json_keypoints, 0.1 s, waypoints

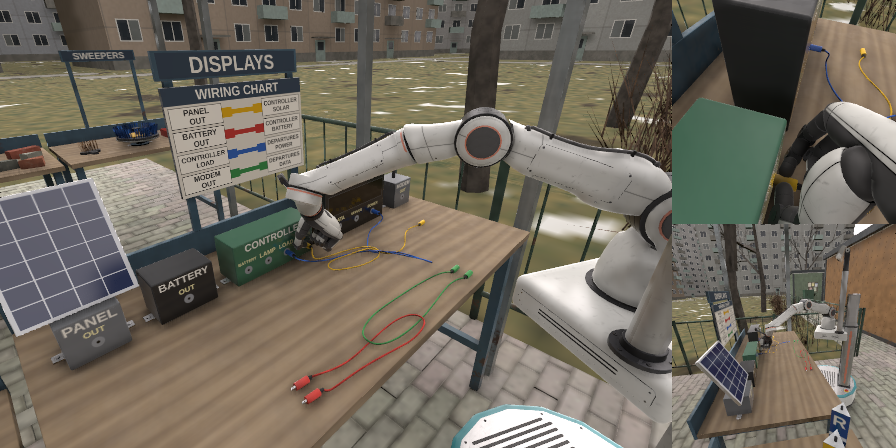R 636 556 32, 30 34 -89, 39 -89 -21, 0, tips 22 52 154, 27 79 157, 9 64 89, -15 61 79, -31 59 72. Base. Camera -317 756 594, 85 -27 -44, -30 -95 -1
{"arm": {"points": [600.3, 514.8, 139.3, 632.2, 564.6, 34.4, 640.1, 546.7, 30.2], "thumb": [22.4, 51.7, 154.3], "index": [26.9, 79.5, 156.9], "middle": [9.2, 64.1, 89.1], "ring": [-14.5, 60.9, 79.4], "little": [-31.1, 59.2, 72.0]}, "base": [0.0, 0.0, 0.000]}

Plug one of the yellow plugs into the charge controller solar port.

{"arm": {"points": [601.0, 515.1, 139.2, 632.5, 565.1, 34.3, 640.7, 547.3, 30.1], "thumb": [22.6, 51.5, 154.2], "index": [26.2, 79.5, 156.8], "middle": [9.1, 64.4, 90.0], "ring": [-15.1, 61.5, 79.6], "little": [-30.3, 59.2, 72.1]}, "base": [0.0, 0.2, 0.000]}
